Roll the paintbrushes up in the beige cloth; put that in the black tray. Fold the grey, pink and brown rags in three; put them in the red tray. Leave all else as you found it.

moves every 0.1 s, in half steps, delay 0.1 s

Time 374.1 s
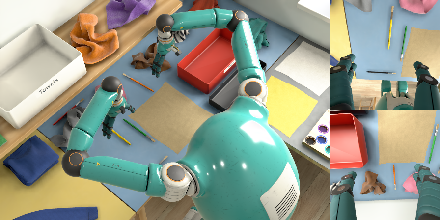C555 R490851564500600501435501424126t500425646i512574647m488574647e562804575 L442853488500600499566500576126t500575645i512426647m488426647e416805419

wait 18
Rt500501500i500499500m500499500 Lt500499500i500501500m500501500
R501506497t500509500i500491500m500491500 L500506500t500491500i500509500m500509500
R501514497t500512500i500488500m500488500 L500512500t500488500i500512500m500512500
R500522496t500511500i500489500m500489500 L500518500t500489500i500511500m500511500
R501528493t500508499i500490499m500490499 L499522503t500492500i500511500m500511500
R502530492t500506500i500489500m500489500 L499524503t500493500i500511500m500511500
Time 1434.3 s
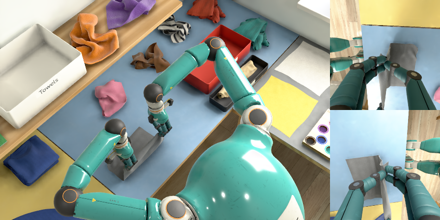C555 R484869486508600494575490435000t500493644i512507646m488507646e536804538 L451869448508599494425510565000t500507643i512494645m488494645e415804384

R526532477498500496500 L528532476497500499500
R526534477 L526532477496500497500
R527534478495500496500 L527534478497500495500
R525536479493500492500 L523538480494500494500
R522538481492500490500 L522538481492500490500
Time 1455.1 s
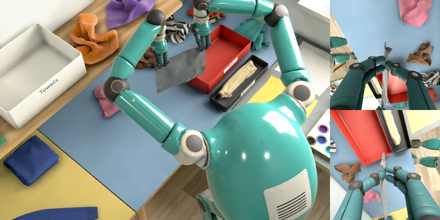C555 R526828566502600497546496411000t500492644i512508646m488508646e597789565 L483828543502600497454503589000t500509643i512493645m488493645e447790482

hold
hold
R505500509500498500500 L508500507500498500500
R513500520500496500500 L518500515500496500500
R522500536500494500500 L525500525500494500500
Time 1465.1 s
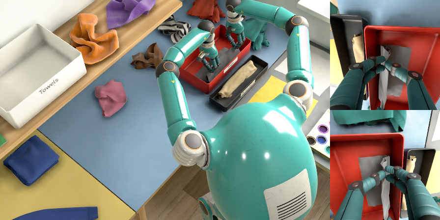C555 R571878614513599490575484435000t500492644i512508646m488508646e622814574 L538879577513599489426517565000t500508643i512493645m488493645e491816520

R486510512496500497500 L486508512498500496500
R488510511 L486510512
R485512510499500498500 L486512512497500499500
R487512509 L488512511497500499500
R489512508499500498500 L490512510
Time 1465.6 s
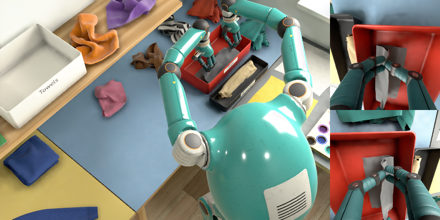C555 R568881616515598488574481436000t500492644i512508646m488508646e615816575 L534881580515598487426520564000t500508643i512493645m488493645e493819521

R490514510 L490514510
R487514509 L489516508500500500500
R489514508 L489516508499500498500
R490514510499500498500 L490514510
R491516509 L491514509
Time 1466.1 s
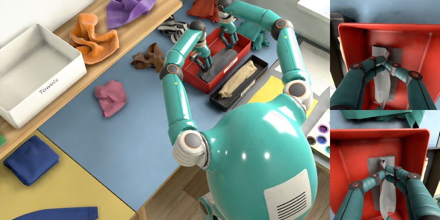C555 R564885619516598486574479436000t500492644i512508646m488508646e608819575 L531886583516598487426521564000t500508643i512493645m488493645e495822521

R490518508 L490516508
R492518507 L492518507
R492518507501500502500 L494518506501500502500
R494518506 L494518506
R494516506503500501500 L494516506
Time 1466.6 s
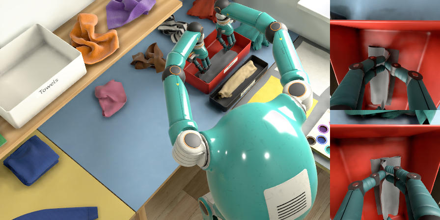C555 R563889621515598487574480436000t500492644i512508646m488508646e604823575 L529890584515598487426520564000t500508643i512493645m488493645e497825521

R496514505 L496514505
R496510502501500502500 L496510505501500502500
R498506501
hold
L500500500
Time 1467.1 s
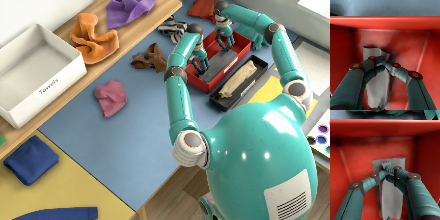C555 R562892622514598488574481436000t500492644i512508646m488508646e603824575 L528892585514598487426519565000t500508643i512493645m488493645e498827522

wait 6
R498502501 L498502501
R496502502
R495504503 L498504501
R497504504 L496504502502498499500
hold
L498500501500500500500
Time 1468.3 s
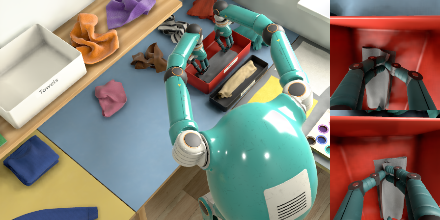C555 R561892622515598487574481436000t500492644i512508646m488508646e602825575 L528893586515598488426519564000t500508643i512493645m488493645e497827521

hold
R500500500
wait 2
Rt500504498i500496498m500495498 Lt500495498i500504499m500504499
Rt500499501i500501500m500500499
Rt500495502i500504501m500503501 Lt500497499i500502499m500502499
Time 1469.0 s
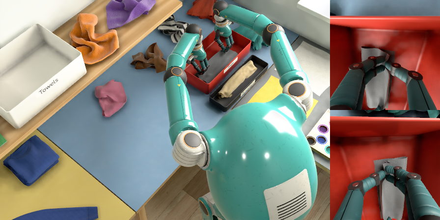C555 R561892622514598488574481436000t500492644i512508646m488509646e602825575 L528893586515598488426519564000t500509643i512493645m488493645e498827522

Rt500492502i500506501m500506501 Lt500503501i500497501m500496501
Lt500506502i500494501m500493501
Rt500495500i500504500m500505500 Lt500508502i500492501m500492501
Ri500503500m500503500 Lm500494501
L502500499
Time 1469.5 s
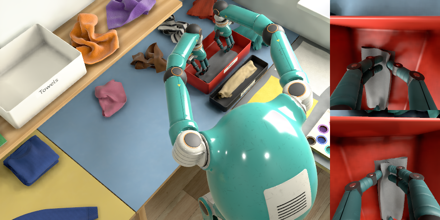C555 R561892622514598488574481436014t500484645i512515646m488515646e602825575 L528893586515598488426519564012t500516645i512486646m488486646e498827522

hold
hold
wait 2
R498498501501500502500 L498500501501500502500
R498498501504500503500 L498500501502500504500
R498498501506500506500 L498498501504500507500
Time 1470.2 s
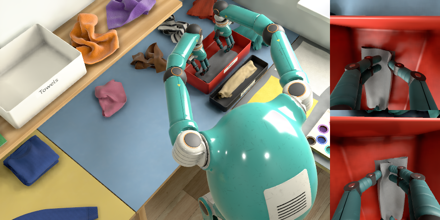C555 R561892622514598489574482436015t500483645i512516647m488516647e603824575 L528893586513598488426518564015t500517646i512484646m488485647e498827522

R499500503507500508500 L498498501507500508500
R499500503507500508500 L497498504508500510500
R496500502507500508500 L497500504508500510500
R496500502508500510500 L499500503507500508500
R498500501508500510500 L496500502507500508500
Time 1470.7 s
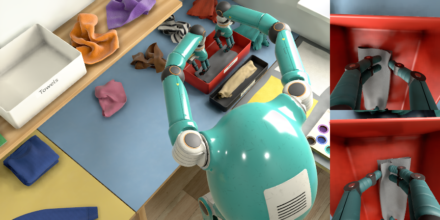C555 R560892623506600495575492435015t500483645i512516647m488516647e610823575 L527893586505600495425508565015t500517646i512484646m488485647e495824521

R498498501507500508500 L496498502507500508500
R498498501507502508500 L498498501508500507500
R499500503507502508500 L498500501507500508500
L498500501503500505500
R500500500501500502500
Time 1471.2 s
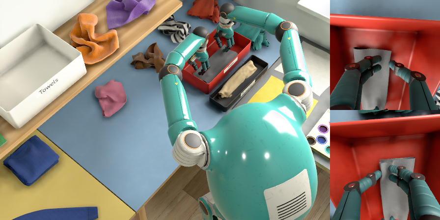C555 R560892624500600501575501434015t500483645i512516647m488516647e615822575 L526892587499600500424499565015t500517646i512484646m488485647e494822521

hold
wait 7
R500490500 L500490500
R500478500 L500478500
R502464499497498499500 L502464499501500497500
R504458498496498497500t500498500i500502500m500502500 L503458496498500496500t500502500i500498500m500498500
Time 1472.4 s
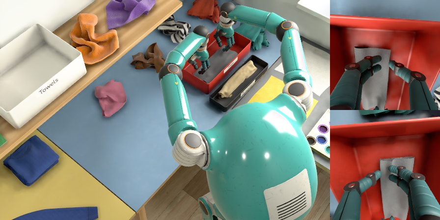C555 R559889624499600501575501434015t500483645i512516647m488516647e616820575 L526889587499600500424499566015t500517646i512484646m488485647e493820521

R504454498 L503454496498500496500
R505454497498500496500t500496500i500504500m500504500 L505454497t500504500i500496500m500496500
R506452494t500496500m500504500 L506454494499500498500t500504500m500496500
R506454494t500496500i500504500m500504500 L508452493i500497500m500496500
R506454494497500499500t500496500i500504500m500504500 L505454493497500499500t500504500i500496500m500496500
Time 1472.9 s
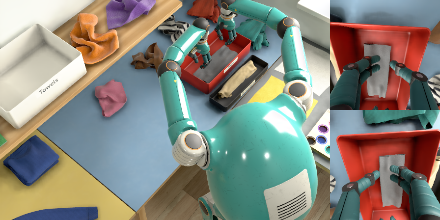C555 R561876623501600499576498435024t500479645i512520647m488520647e616814575 L527877586502600499424502566023t500521646i512481646m488480647e492813520

R506454494t500496500i500504500m500504500 L506456494i500496500m500496500
R505462497i500503500 L504464495499500498500t500503500i500496500
R505474497 L505474497t500502500m500498500
R504488498 L504486498
R500496500
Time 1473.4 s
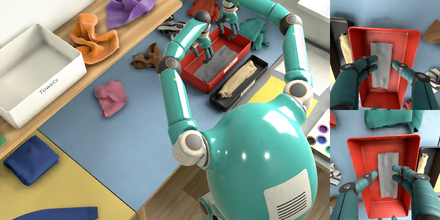C555 R562867621502600498576497435032t500475645i512524647m488524647e617811574 L529867585502600499425503566032t500525646i512476647m488476647e493809519

hold
hold
hold
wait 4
R507500483 L494500485500504500500
R513500466502498499500e537484493 L488500466500510500500
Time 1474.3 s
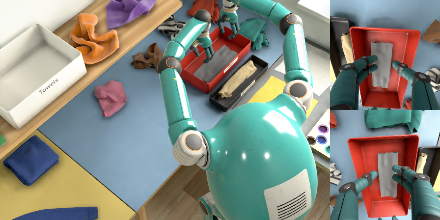C555 R562867621502600498576497435033t500475645i512524647m488524647e619811574 L529867584502600499425503566032t500525646i512475647m488476647e491809519

R520500446 L483498443501518502500
R526500431500498500500 L479498427501524502500e426474470
R529502425 L477500421500524500500
R529500425498498501500 L477500421500524500500
R529502425 L477502421498526501500
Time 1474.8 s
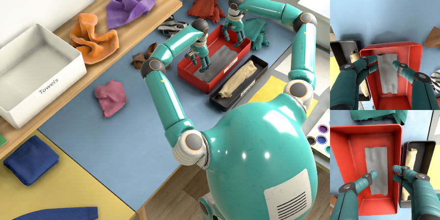C555 R568867604502600499577498436033t500475645i512524647m488524647e635807570 L524867567501600500438501579032t500525646i512475647m488476647e472803510

R529500425500498500500 L478500423498526501500
R529500425500498500500 L478500423500524500500
R529500425500498500500 L476500422500524500500
R528500426500498500500 L476500422498524501500
R527500428 L478500426498524501500
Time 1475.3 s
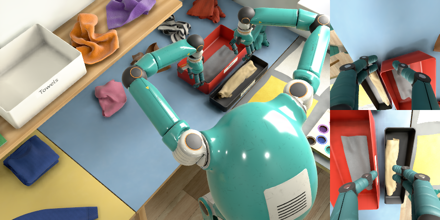C555 R576867584501600500578499437033t500475645i512524647m488524647e648805564 L517867546501600500458500591032t500525646i512475647m488476647e457801499

R523500442498498501500 L483500439498520501500
R516500459498498501500 L488500457498514501500
R509502479 L492500477498508501500
R503502494
L500500500500500500500
